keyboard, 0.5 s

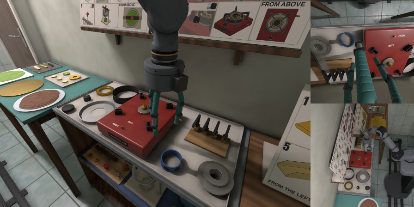R 22 309 353, 0 100 0, -99 0 -11, 84. Base. Camera 434, 0 56 83, 100 0 0

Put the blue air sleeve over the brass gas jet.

> d27 f54 s59 q30
